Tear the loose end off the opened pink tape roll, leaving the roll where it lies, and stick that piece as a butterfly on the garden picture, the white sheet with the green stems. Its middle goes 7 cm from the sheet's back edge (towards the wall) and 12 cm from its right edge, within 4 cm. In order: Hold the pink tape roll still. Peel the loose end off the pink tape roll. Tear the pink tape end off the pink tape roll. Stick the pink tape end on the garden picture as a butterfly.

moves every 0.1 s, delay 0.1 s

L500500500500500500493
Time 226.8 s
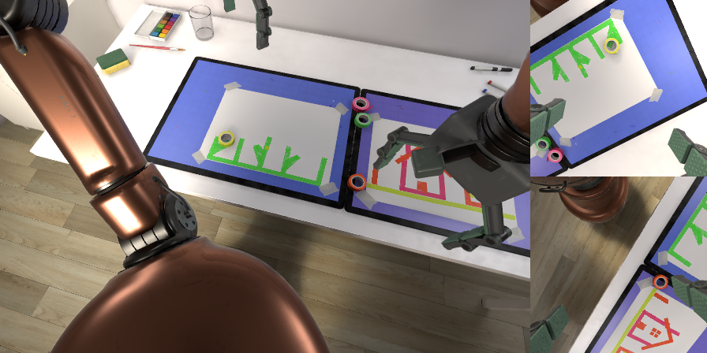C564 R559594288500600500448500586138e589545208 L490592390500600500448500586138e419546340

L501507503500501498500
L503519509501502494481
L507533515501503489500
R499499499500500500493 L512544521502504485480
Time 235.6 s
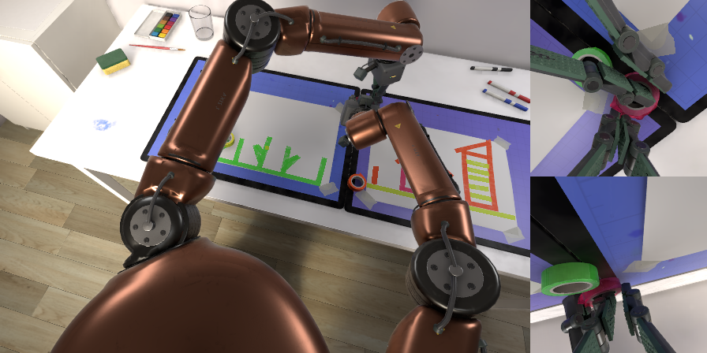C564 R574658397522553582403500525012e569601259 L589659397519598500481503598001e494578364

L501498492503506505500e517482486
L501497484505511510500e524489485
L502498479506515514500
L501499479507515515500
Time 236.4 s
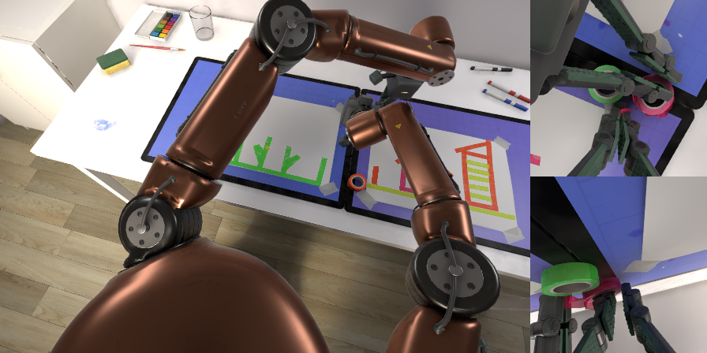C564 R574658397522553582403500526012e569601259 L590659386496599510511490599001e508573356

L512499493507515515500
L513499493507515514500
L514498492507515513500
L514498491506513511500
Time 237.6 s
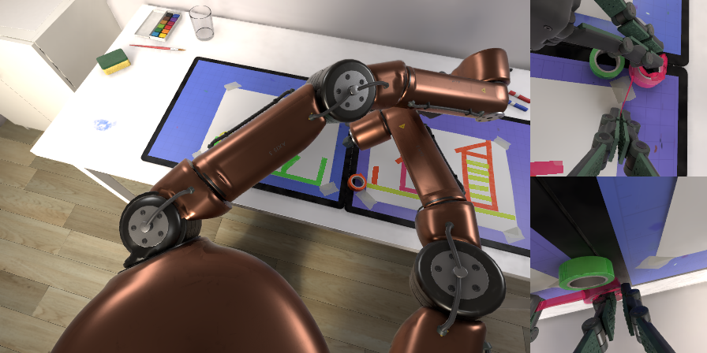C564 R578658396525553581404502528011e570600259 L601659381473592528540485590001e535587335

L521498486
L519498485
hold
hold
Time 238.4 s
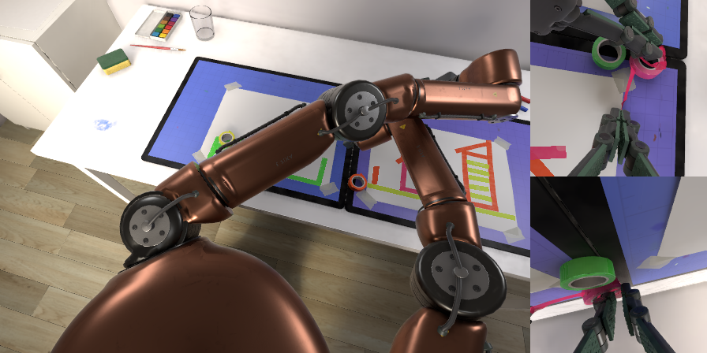C564 R578658396525553581404502528011e571600259 L605657380473592528540484590000e539591330

hold
hold
hold
L511503488
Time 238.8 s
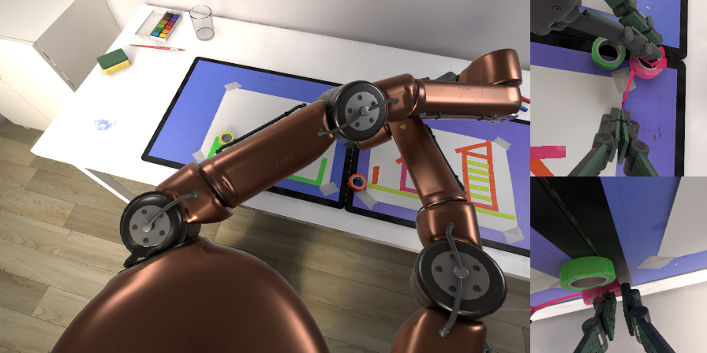C564 R578658396524553581404502528011e571600259 L605657380473592528540484590000e539591330

hold
hold
hold
hold
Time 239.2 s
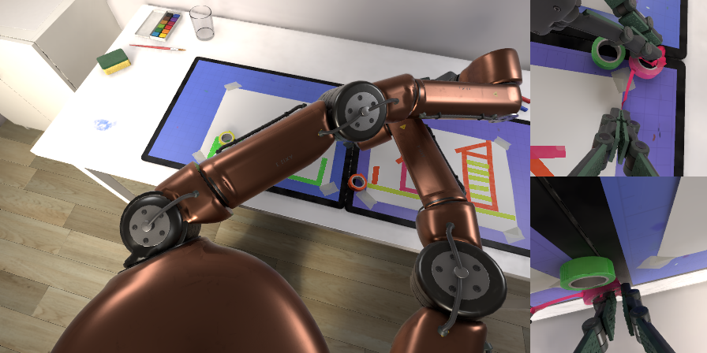C564 R578658396524553581404502528011e571600259 L605657380473592528540484590000e539591329

hold
hold
hold
hold
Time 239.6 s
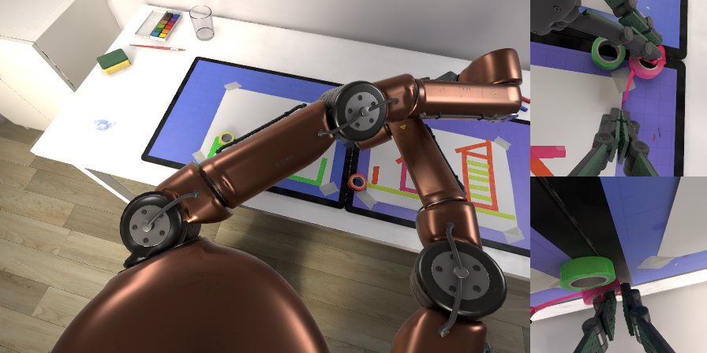C564 R578658396524553581404502528011e571600259 L605657380473592528540484590000e539591329

hold
hold
hold
hold
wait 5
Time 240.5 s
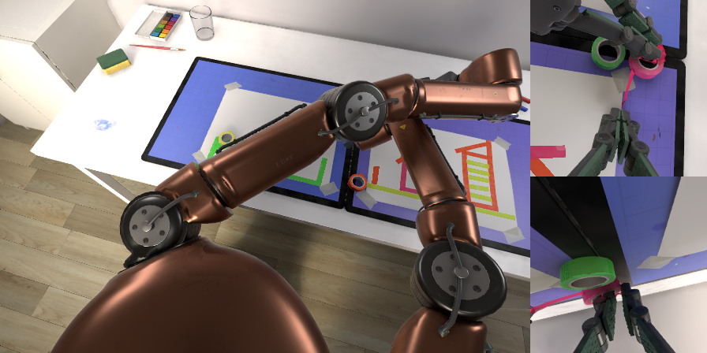C564 R578658396524553581404502528011e571600259 L605657380473592528540484590000e539591329

hold
hold
hold
hold
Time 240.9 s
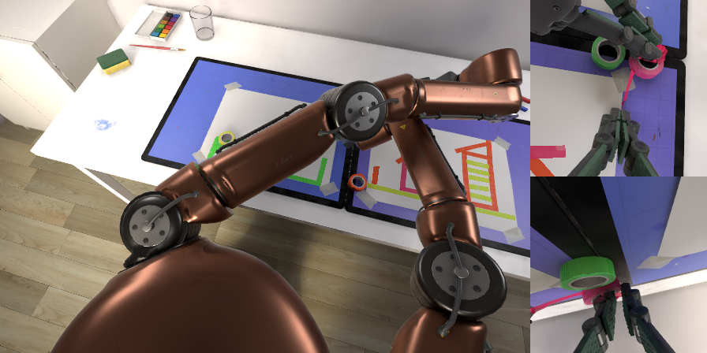C564 R578658396524553581404502528011e571600259 L605657380473592528540484590000e539591329

hold
hold
hold
hold
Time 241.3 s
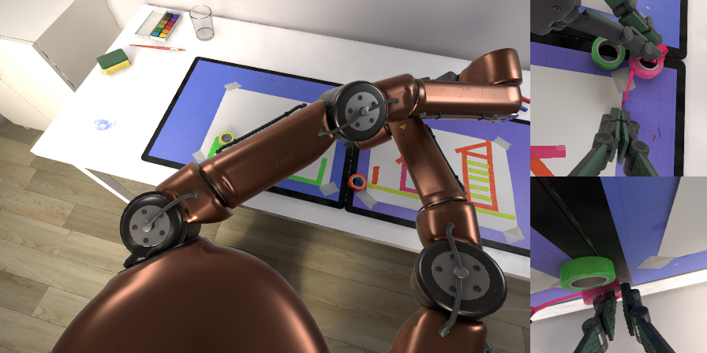C564 R578658396524553581404502528011e571600259 L605657380473592528540484590000e539591329

hold
hold
hold
hold
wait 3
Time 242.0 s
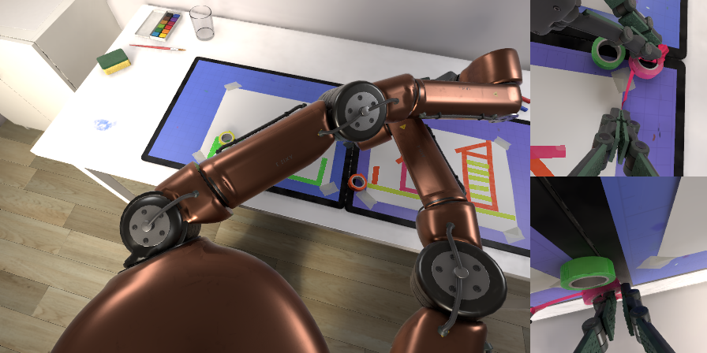C564 R578658396524553581404502528011e571600259 L605657380473592528540484590000e539591330

hold
hold
L511504488
hold
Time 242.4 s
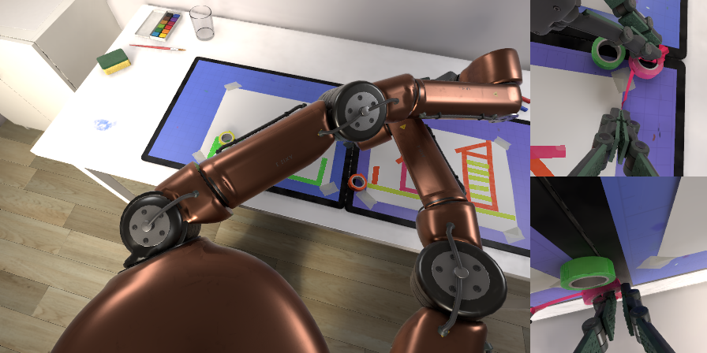C564 R578658396524553581404502528011e571600259 L605657380473592528540484590000e539591330

hold
hold
hold
hold
hold
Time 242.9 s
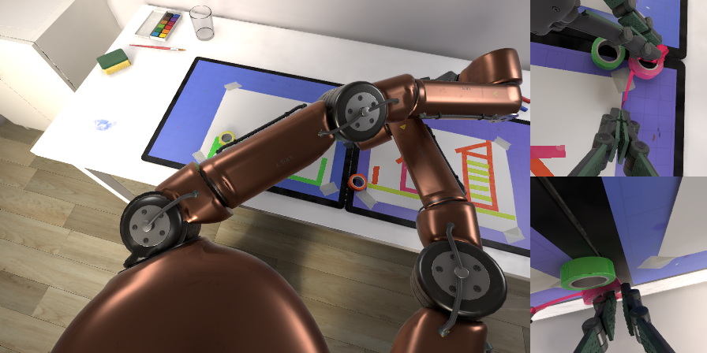C564 R579658396525553581404503528011e571600259 L605657381473592528539484590000e539591329

hold
R482502506 L510504488
hold
hold
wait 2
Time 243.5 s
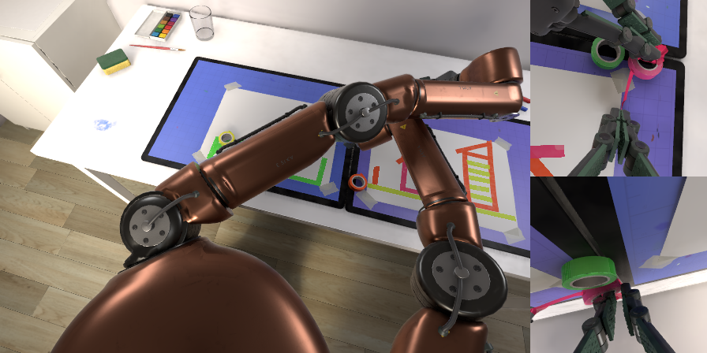C564 R579658396525553581404503528011e571600259 L605657381473592528539484591000e539591329

hold
R481502507 L509505488
hold
hold
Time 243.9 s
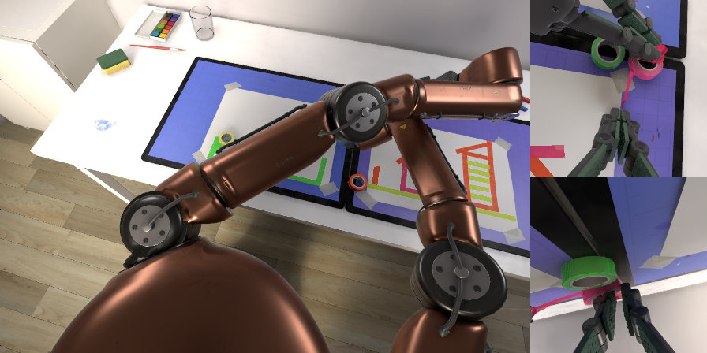C564 R579658396525553581404503528011e571600259 L605657381473592528539484590000e539591329

hold
hold
hold
hold
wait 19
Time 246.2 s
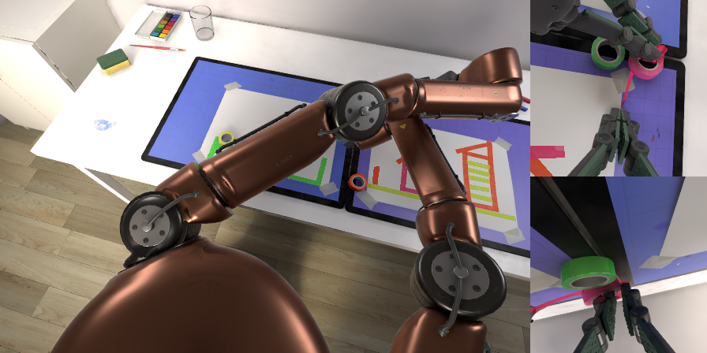C564 R579658396525553581404503528011e570600259 L605657381474592528539484590000e539591330

hold
hold
hold
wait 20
L505504490
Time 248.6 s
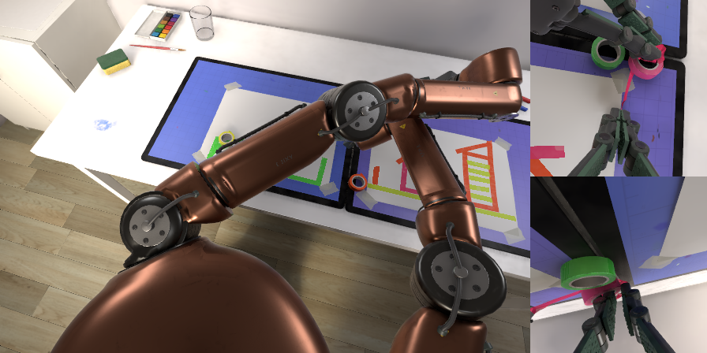C564 R579658396525553581404503528011e570600259 L605657381474592528539484590000e539591330

L499503493e490483510
L494502496
L493497499
L490496501
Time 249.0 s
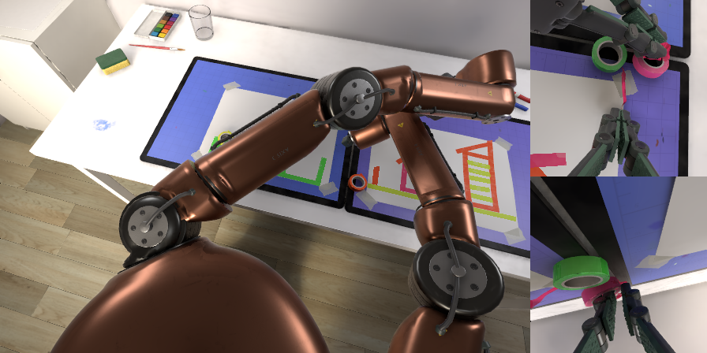C564 R574658397522553582403501526011e569600260 L602658379474593528541485590000e534585334

R499500500 L486499506
L490500505
hold
hold
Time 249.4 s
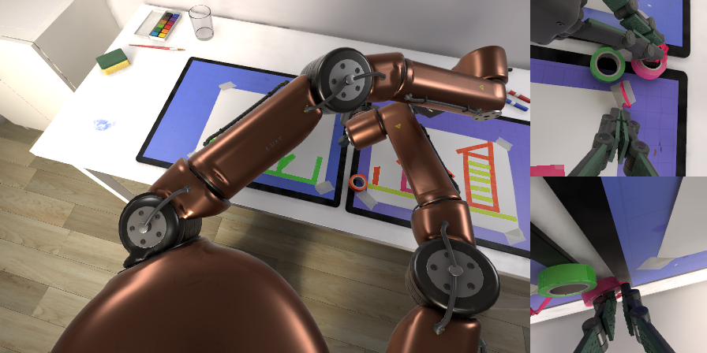C564 R574658397522553582403500526011e569601259 L599658381475593527541485590000e531582338

L499500500
L499500500
hold
hold
hold
R499500500
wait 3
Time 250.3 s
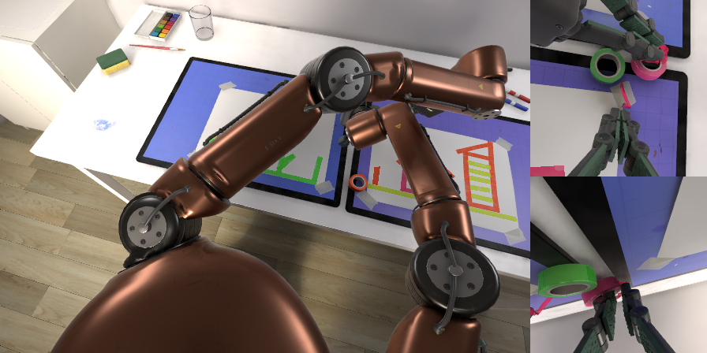C564 R574658397522553582403500526011e569601259 L599658381475593527541485590000e530582338

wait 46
L500491500
L501483500
L502476501498500498500
L502477502495500495500
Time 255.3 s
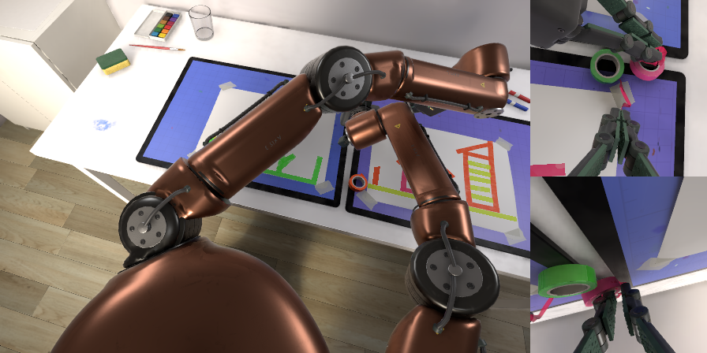C564 R574658397522553582403500526011e569601259 L599655381475593527541485590000e530581338

L501476505492500492500
L501475506490500491500
L500477505490500491500
L501483504492500493500e490491506
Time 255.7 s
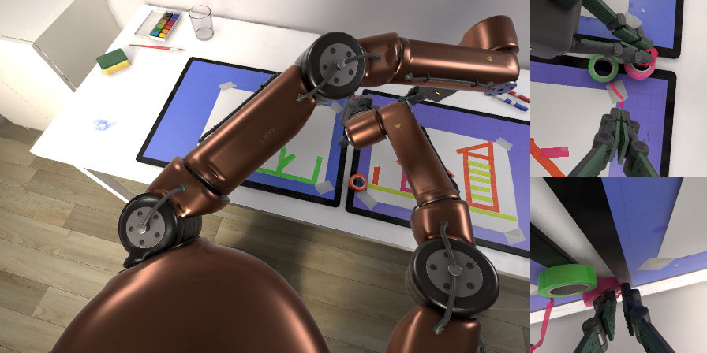C564 R574658397522553582403500526011e569601259 L600647382483597519540489591000e526577341

L500490502
hold
hold
hold
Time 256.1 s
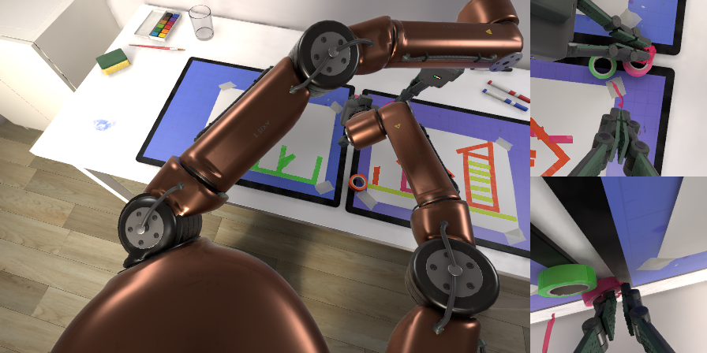C564 R574658397522553582403500526011e569601259 L600642383489599512539493592000e524574342

hold
hold
hold
hold
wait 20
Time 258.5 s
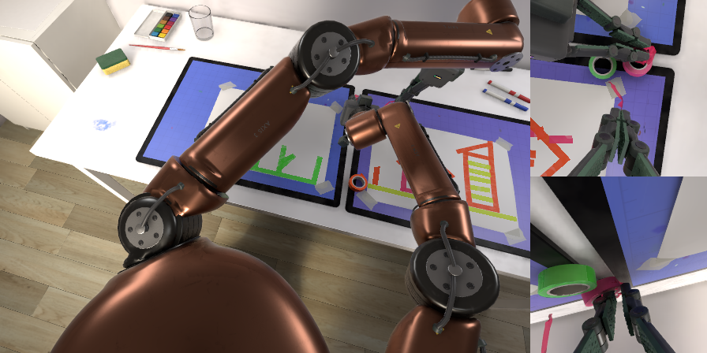C564 R574658397522553582403500526011e569601259 L600642384489599512539493592000e524574342

hold
hold
hold
hold
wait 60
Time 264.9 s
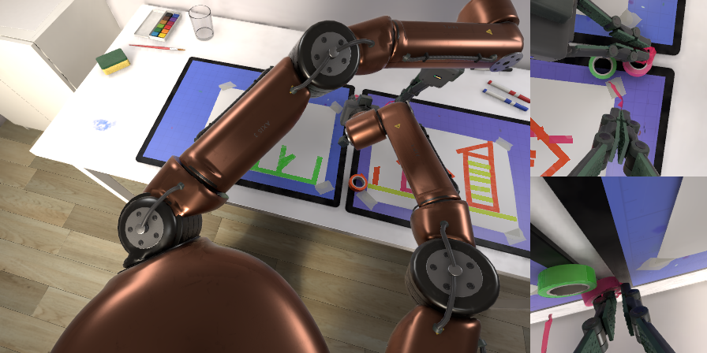C564 R574658397522553582403500526011e569601259 L600642384489599512539493592000e524574342

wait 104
L499492510499500499500
L498483522498500498500
L490474534497500497500
L480470539497500497500
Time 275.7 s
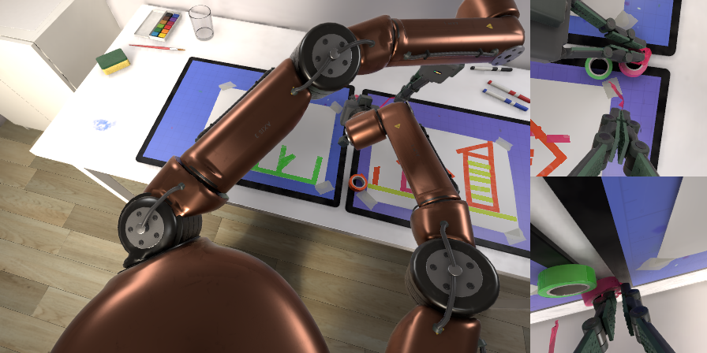C564 R574658397522553582403500526011e569601259 L600640387490599511539494592000e525576342

L466472538498500498500e480487515
L456477533498500498500e459473528
L448483524498500498500
L440489518498500498500
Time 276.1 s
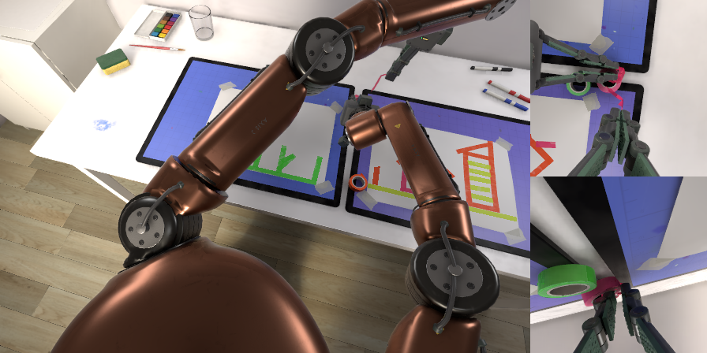C564 R574658397522553582403500526011e569601259 L590630400493599508539495592000e520573346

L436494510498500498500
R500499499 L434498504497500498500e419479530
L433503499497500498500e422485524
L435507493497500499500e424490517
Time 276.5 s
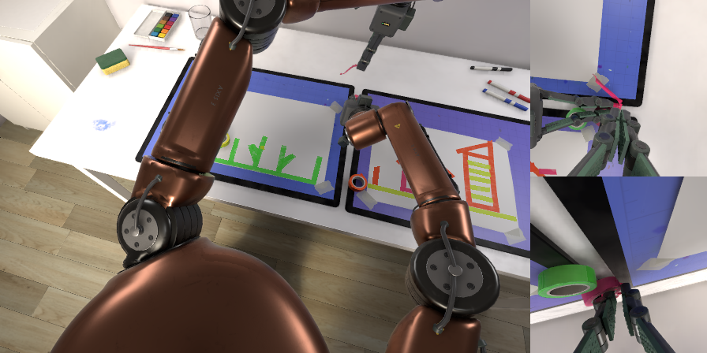C564 R574658397522553582403500525011e569601259 L568627405496600506539496592001e492562359

L438512486497500499500
L440515480497500499500
L445520474497500499500
L450524468497500499500
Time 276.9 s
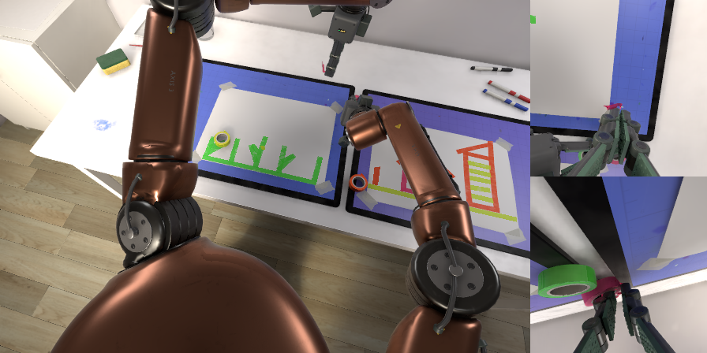C564 R574658397522553582403500525011e569601259 L546631401498600504539498592001e464561365

R500499500 L460527464
L470527463498500499500
L483525470e477507499
L493522480
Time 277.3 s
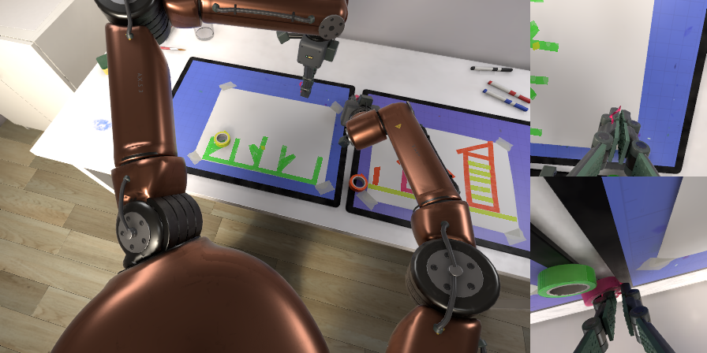C564 R574658397522553582403500526011e569601259 L530641389500600502539499592001e444567366

L502519491
L507518498499500500500
L510516503499500500500
L511515504
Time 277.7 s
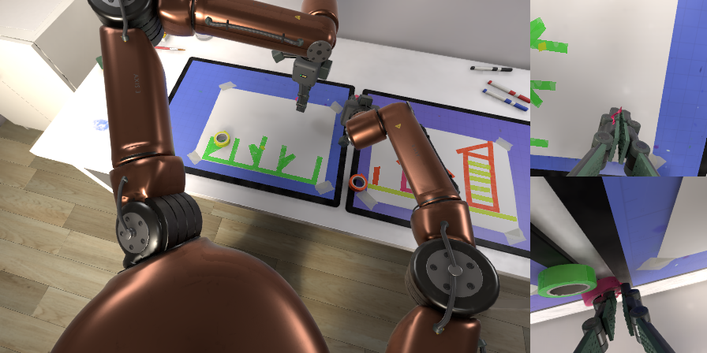C564 R574658397522553582403500526011e569601259 L529649384500600500539500592001e443568366

L511514504
L510513504
L509512504
L508511503
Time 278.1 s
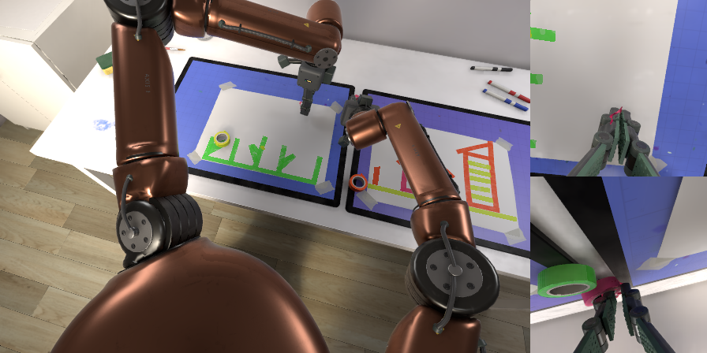C564 R574658397522553582403500526011e569601259 L533655386500600500539500592001e449568367

L507511502
L507510502
L505507501
hold
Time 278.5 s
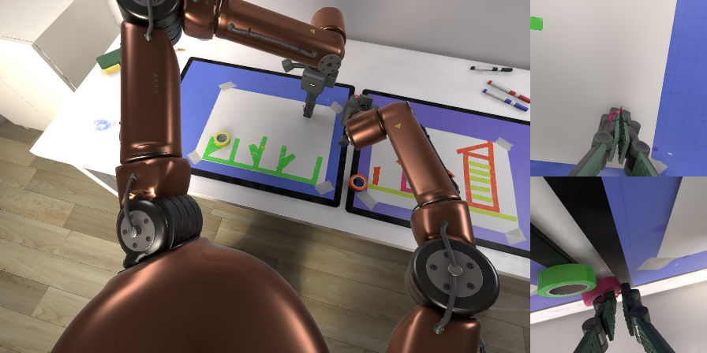C564 R574658397522553582403500526011e569601259 L536658387500600500539500592001e452568368

hold
hold
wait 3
L500498499
hold
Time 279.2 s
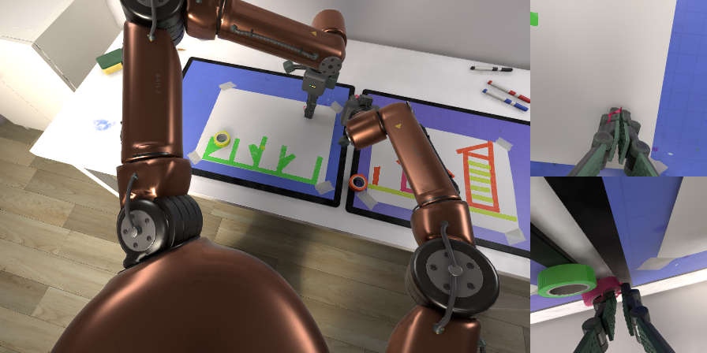C564 R574658397522553582403500526011e569601259 L536659387500600500539500592001e452568368

hold
hold
hold
hold
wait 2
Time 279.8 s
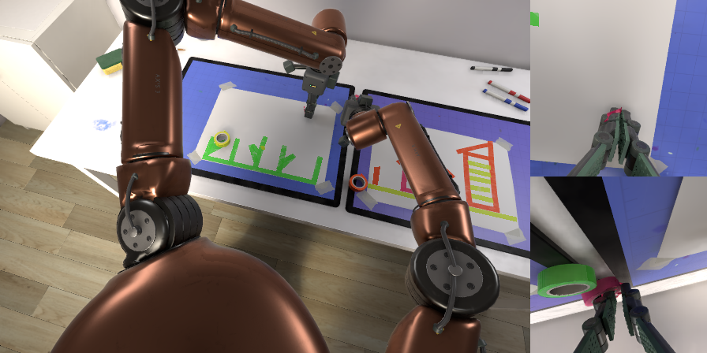C564 R574658397522553582403500526011e569601259 L536659387500600500539500592001e452568368

hold
hold
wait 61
L494499501
L488499502
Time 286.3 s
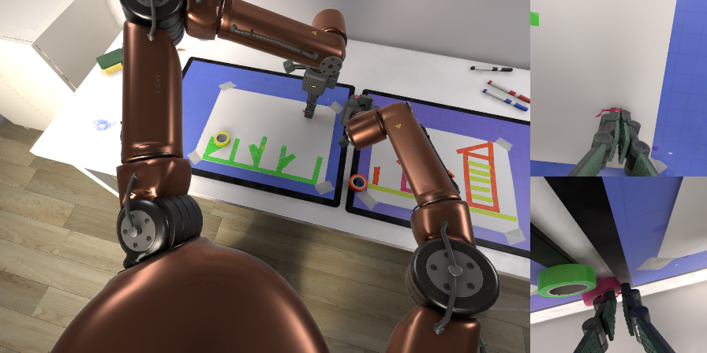C564 R574658397522553582403500526011e569601259 L536659387500600500539500592001e452568368

L484500502
L486501501500500500510
L491501500500500500508
hold
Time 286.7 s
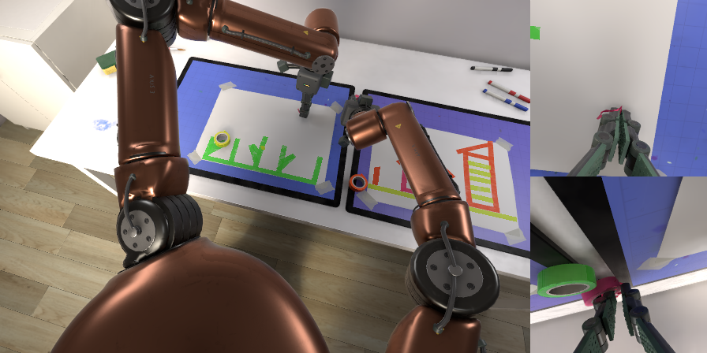C564 R574658397522553582403500526011e569601259 L532659388500600500539500592005e447570368

hold
L500500500500500500506
hold
hold
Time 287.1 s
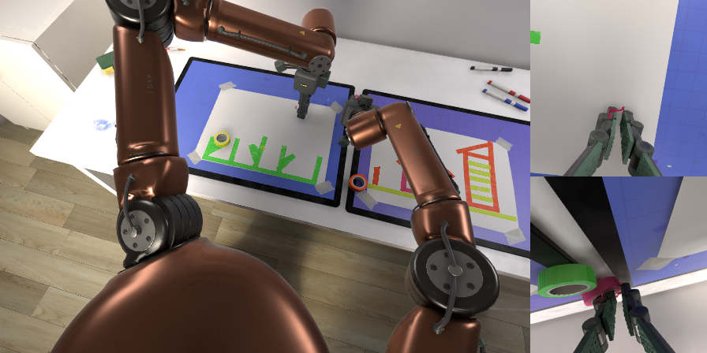C564 R574658397522553582403500526011e569601259 L531659388500600500539500592009e446570368

hold
hold
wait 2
L504500497
L508499496
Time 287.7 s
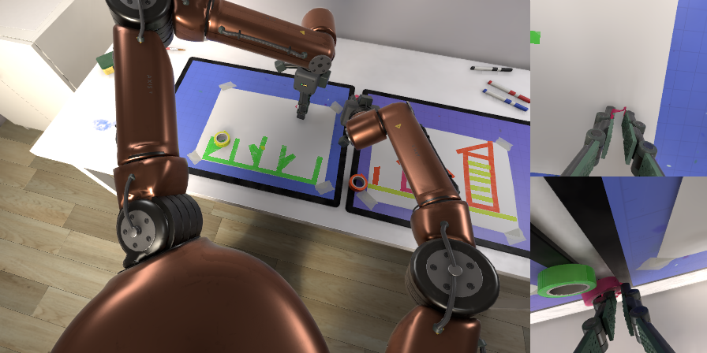C564 R574658397522553582403500526011e569601259 L531659388500600500539500592014e447570368

L512497494
L512494494
L509486495e507493498
L507479497e505491497
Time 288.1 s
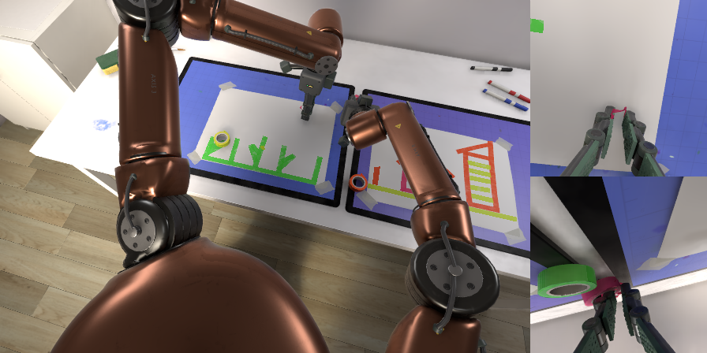C564 R574658397522553582403500525011e569601259 L535657386500600500539500592015e450568368

L505475498
L503476498
L501484498
hold
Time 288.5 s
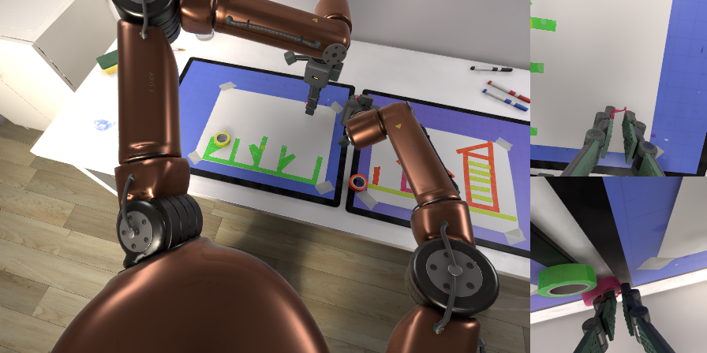C564 R574658397522553582403500526011e569601259 L537650386500600500539500592015e451566367

L500498500
hold
hold
hold
hold
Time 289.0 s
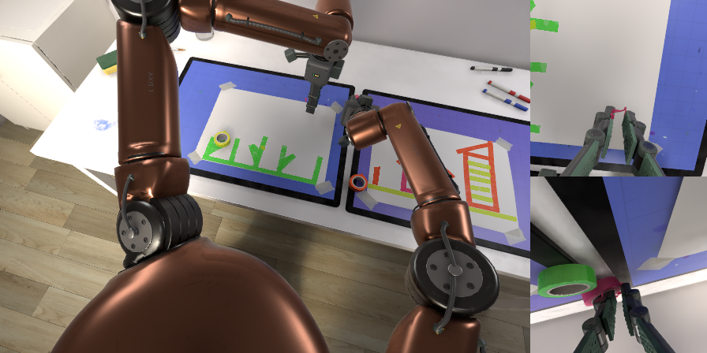C564 R574658397522553582403500526011e569601259 L537649386500600500539500592015e450566367

hold
hold
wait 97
L500499499500500500509
hold
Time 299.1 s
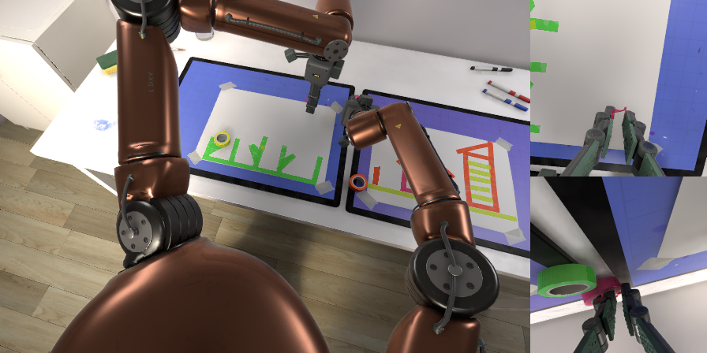C564 R574658397522553582403500526011e569601259 L537649386500600500539500592015e450566367

hold
hold
L500499500500500500508
hold
